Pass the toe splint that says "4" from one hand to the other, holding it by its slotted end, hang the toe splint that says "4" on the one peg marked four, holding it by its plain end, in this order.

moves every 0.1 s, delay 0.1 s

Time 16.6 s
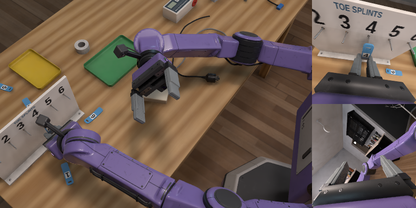C557 R500642336508483402428567482094e569682416 L424699351441564549564500577019e532666288

L492501506
L494501505
L496501503
hold
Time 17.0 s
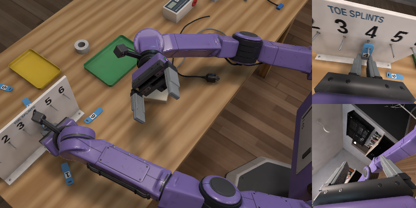C557 R500642336508482402428567482094e569682416 L422699353441564549564500577019e532670294

hold
hold
L501499500500500500524
hold
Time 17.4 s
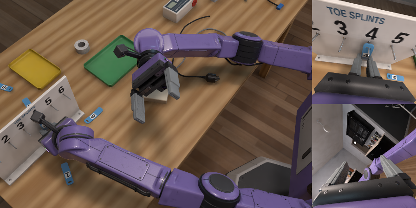C557 R500642336508482402428567482094e569682416 L421699353440564549564500577019e532671296

hold
hold
hold
L502500498
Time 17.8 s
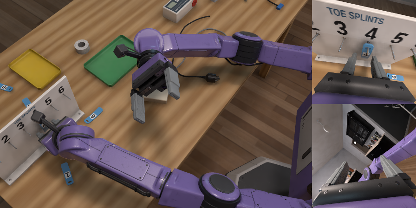C557 R500642336508482402428567482094e569682416 L421699353441564549564500577043e532671296

L506499495
L512498490
L517496486500500500540e506473462
L522491483500500500540e510469461
